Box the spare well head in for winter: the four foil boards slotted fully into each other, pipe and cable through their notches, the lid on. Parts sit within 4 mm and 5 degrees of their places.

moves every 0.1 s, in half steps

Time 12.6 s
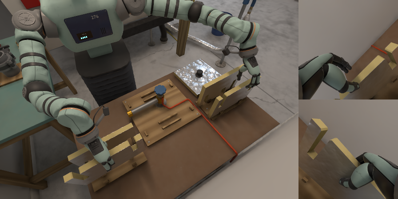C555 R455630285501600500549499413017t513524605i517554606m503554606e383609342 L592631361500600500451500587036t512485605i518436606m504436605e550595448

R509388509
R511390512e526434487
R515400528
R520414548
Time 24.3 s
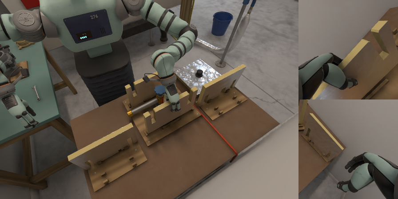C555 R384618318500600500552500414036t512515605i518564605m503564605e304563369 L513643339500600499453501588016t512476605i518448606m502448606e539611425

L499524502
R500496503 L499520502
L500516503
L500508503
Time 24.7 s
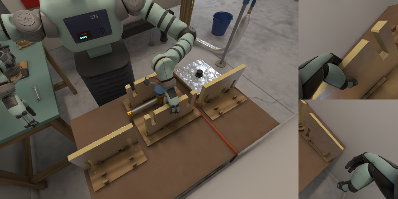C555 R384618318500600500552500414036t512515605i518564605m503564605e304563369 L513648339499600499454501589016t512476605i518448606m502448606e538614426

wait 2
Lt500499500i500501500m500501500
Lt500501500i500501500m500501500
Li500499500m500499500
Lt500501500i500498500m500498500
Lt500502500i500497500m500497500
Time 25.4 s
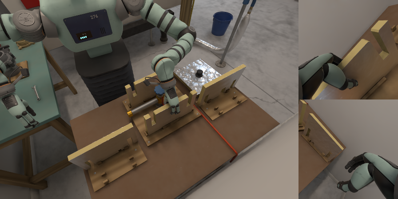C555 R384618318500600500552500414036t512515605i518564605m503564605e304564368 L513648339499600499454501589019t512478605i518446606m502446606e538614426

Lt500503500i500497500m500497500
Lt500507499i500492499m500492499
Li500491499m501491499
hold
